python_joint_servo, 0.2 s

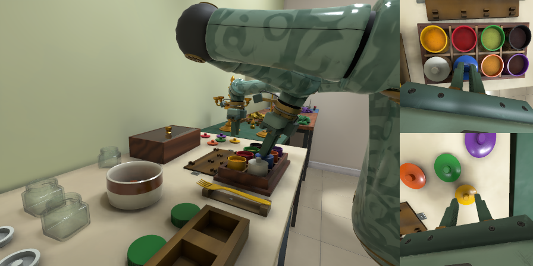R joints 99 14 -101 38 129 -99 40, 669 -205 47, 0 0 -100, 23 -97 0, 34. L joints 112 19 -105 133 102 -99 145, 377 48 83, 35 -1 -94, -3 -100 0, 12. Torso joints 273. Base. Camera 104 594 265, 69 -69 -22, -70 -71 3
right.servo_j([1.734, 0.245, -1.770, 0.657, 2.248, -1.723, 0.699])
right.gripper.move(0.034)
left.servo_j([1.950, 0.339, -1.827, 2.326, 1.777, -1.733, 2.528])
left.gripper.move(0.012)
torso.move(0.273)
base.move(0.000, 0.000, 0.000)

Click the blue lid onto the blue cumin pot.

right.servo_j([1.734, 0.244, -1.770, 0.653, 2.249, -1.724, 0.697])
left.servo_j([1.980, 0.342, -1.810, 2.330, 1.818, -1.732, 2.522])
left.gripper.move(0.000)
